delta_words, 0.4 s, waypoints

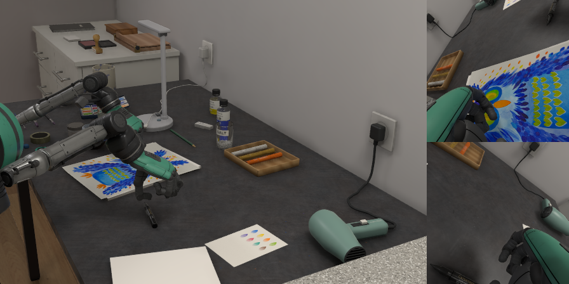R -120 612 1147, -1 100 0, 97 1 24, 16, tips 17 25 106, 17 68 108, 6 44 74, -10 40 66, -22 39 60. L -237 636 1464, -3 100 2, -93 -4 36, 16, tips 18 -25 106, 17 -69 108, 6 -43 74, -10 -40 66, -21 -39 60. Camera 666, 0 38 93, 100 -1 0

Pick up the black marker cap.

R left 24 down 33 away 10 ccw 2 close 1t500499500i499500500m500500500r500500500l500500500 L left 31 down 6 away 97 cw 12 tipleft 1 close 1i501500500m500500499r500500500l500500500
